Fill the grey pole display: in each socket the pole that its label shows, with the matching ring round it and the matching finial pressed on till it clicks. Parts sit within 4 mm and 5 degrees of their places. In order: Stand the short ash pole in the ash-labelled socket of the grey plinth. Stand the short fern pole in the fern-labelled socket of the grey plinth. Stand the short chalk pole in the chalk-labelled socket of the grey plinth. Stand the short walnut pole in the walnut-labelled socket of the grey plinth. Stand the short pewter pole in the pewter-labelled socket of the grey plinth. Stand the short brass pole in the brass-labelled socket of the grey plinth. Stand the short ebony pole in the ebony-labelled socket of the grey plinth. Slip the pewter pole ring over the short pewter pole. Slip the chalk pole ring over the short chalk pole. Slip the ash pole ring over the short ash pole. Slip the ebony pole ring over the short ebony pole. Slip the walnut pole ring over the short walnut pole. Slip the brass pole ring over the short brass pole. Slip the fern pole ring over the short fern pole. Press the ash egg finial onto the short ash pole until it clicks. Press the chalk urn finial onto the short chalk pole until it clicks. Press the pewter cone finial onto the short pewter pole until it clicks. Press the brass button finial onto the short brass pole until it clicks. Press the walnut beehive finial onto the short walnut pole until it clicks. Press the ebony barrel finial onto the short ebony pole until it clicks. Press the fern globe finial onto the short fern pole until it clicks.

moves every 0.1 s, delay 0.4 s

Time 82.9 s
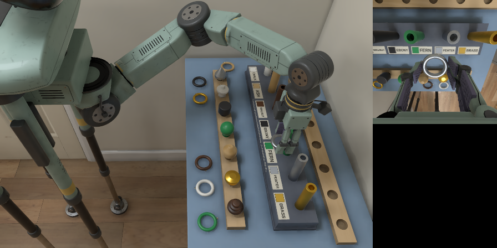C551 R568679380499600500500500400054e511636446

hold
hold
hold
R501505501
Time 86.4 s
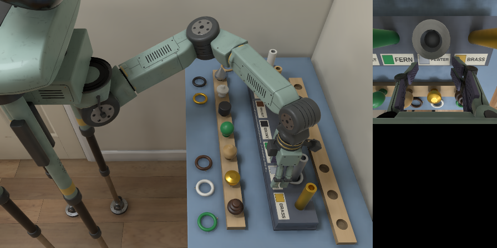C551 R563704371501600500499500400069e515646446

R449500497500506501500
R451505497500506501500
R457513497500506502500
R465521498500506502500
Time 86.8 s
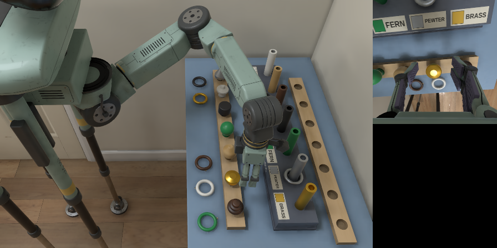C551 R544701370501600500491500400069e510642454

R475528498500507501500
R483530498500506501500
R491525499e506516501
R496518500e504512501
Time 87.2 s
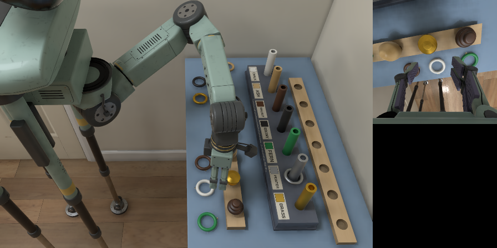C551 R522704369501600500482500402069e506640458

R499509500499501500500
hold
R500500500500500500500
hold
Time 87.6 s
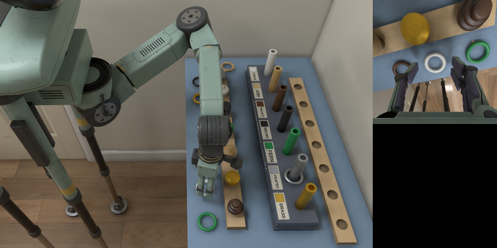C551 R516715368500600500475500403069e508645458

R500501500
R498506501
R496511501
R497513501
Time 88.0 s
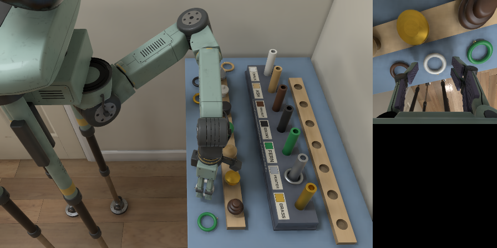C551 R516716368500600500475500403069e508647458

R499511500
R500507500
R500502500
hold
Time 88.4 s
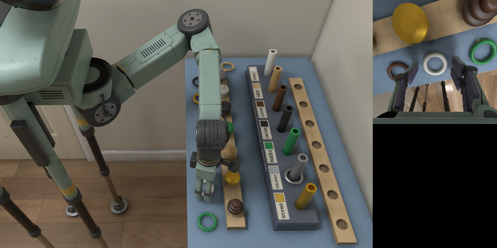C551 R515719369500600500475500403069e509647458

R500499500500500500475
R500500500
hold
hold
hold
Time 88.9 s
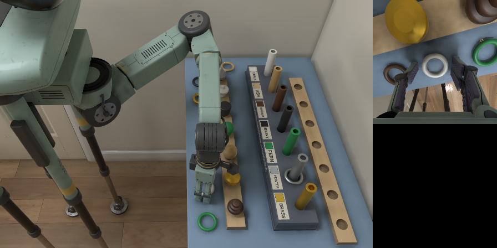C551 R515721369500600500475500403069e509649458

hold
hold
hold
hold
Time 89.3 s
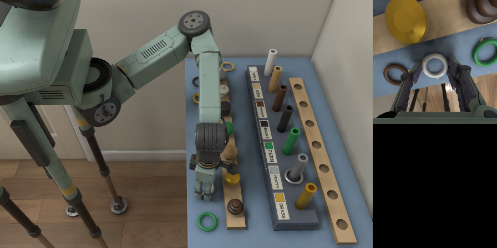C551 R515721369500600500475500403054e509649458

hold
R500492500
R501483502
R503472506
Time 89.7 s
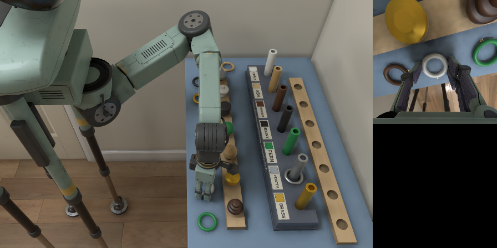C551 R515721369500600500475500403054e509649458

R506465512
R511462520500499500500
R516465529500498500500
R521471537500497500500
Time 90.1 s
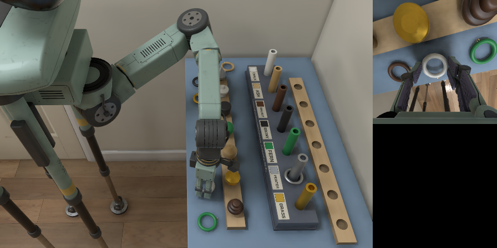C551 R515718369500600500475500403054e508647459

R524475543500496501500
R525481545501497501500e477505524
R525485546501497500500
R525489547501497500500
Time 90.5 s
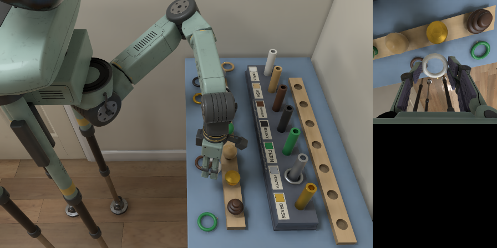C551 R520702378501600499476499403054e501642465

R526489547501497500500
R526489547501497500500
R526489547501497499500
R526489547501497499500
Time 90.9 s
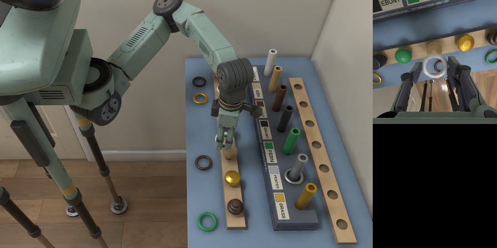C551 R531694397500600499481499402054e491644476

R527489547501497499500
R527490548501497500500
R526490547500497500500
R526489547500497500500
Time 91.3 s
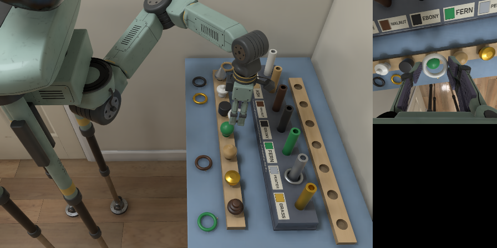C551 R542690416500600499485499401054e483645482

R526489548501497499500
R526489547501497499500
R526489546501497499500
R527489547501497500500
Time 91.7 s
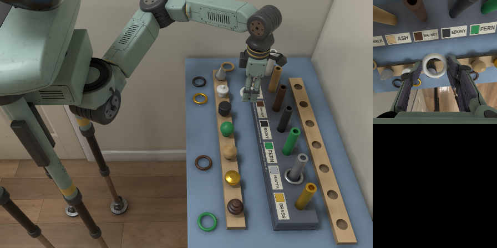C551 R553685436500600499489499401054e480646485

R526490546501497500500
R526492546501497499500
R526494547501497499500
R525499544501497499500
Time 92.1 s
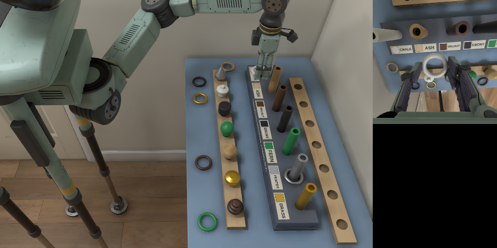C551 R564680456500600499494499400054e481645484

R522504536502497499500
R514510523502498499500
R508511512
R504507504
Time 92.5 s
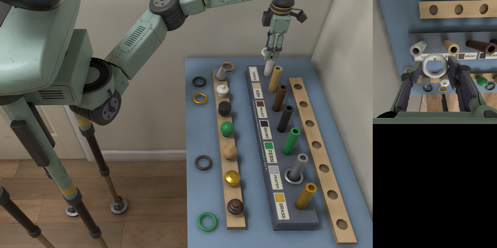C551 R574677475499600498498498400054e488644479

hold
hold
hold
R500506499
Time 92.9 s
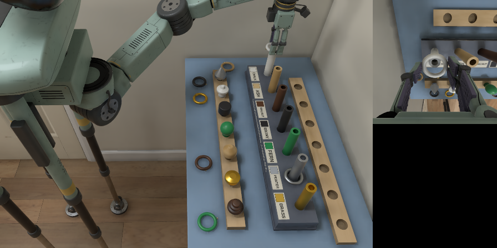C551 R579681484500600500500500400054e493645475

R500514499
R500527499
R500536500
R500544500
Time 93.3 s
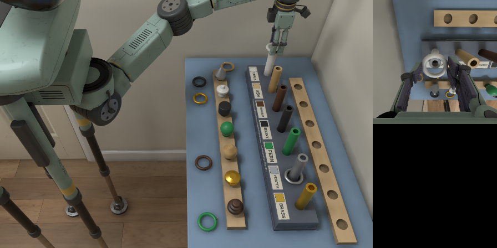C551 R580681484500600500500500400054e493646475

R500544500
R500540500
R500531500
R500521499
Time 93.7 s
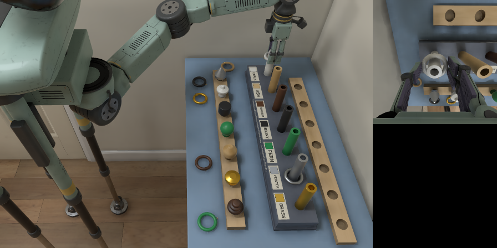C551 R580693484500600500500500400054e492650478

R500513500
R500505501
hold
hold
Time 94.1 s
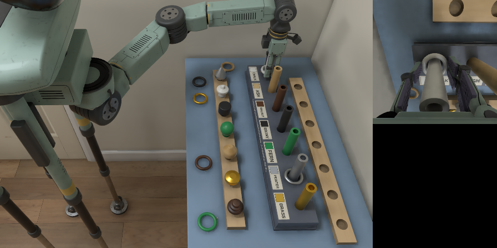C551 R580707484500600500500500400054e490658481

R500500500500500500516
hold
hold
hold
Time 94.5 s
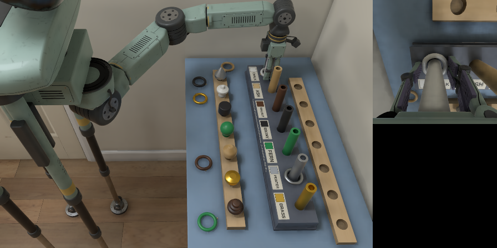C551 R580710484500600500500500400054e490660482

hold
hold
R498492500
R494484501
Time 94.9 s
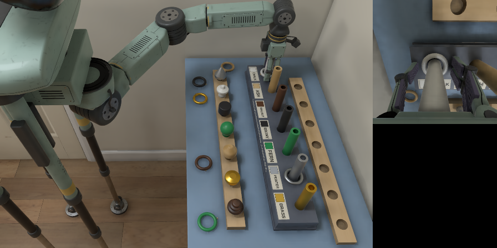C551 R580710484500600500500500400070e490660482

R480478504
R465478508500499500500e469492519
R454482516500492500500e457495524
R450488522499486501500
R452492529499482501500
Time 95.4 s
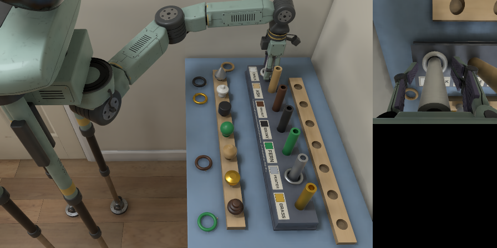C551 R579707484500600500500500400070e489658482

R459495533499482501500
R465506533500481501500
R472520527500482501500
R481534519500482500500
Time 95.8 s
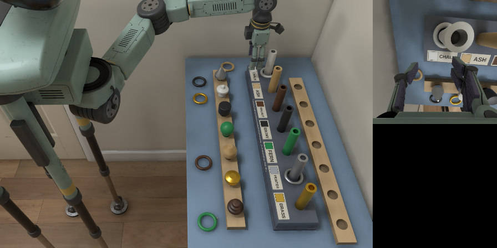C551 R562700490501600500511500401070e473656491

R489540511499483500500
R495534505500489500500
R498523501
R500509500500499500500
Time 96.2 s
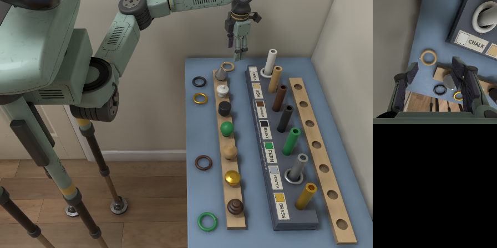C551 R547702503500600500536500407070e458657496

hold
hold
hold
R501505500
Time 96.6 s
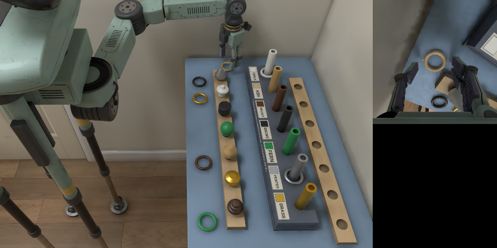C551 R544715506500600500551500414070e454663498

R501511500
R501513500
R501510500
R500506500
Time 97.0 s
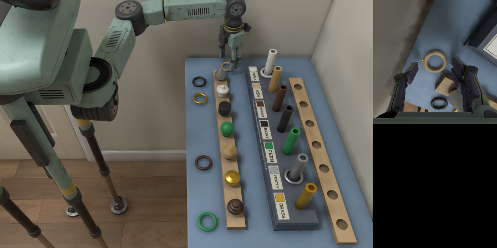C551 R544716506500600500551500414070e454663498

hold
hold
R500500500500500500475
hold
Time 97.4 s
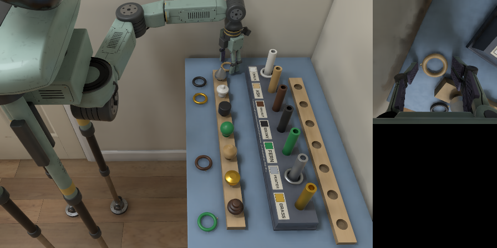C551 R545721506500600500551500414070e455665498

hold
hold
hold
hold
hold
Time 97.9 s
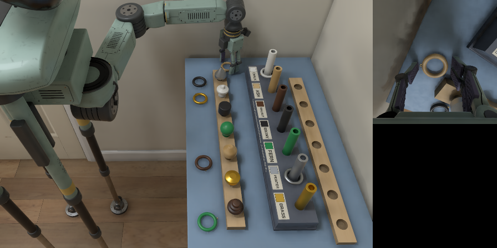C551 R545721506500600500551500414068e455666498

hold
hold
hold
R500492500
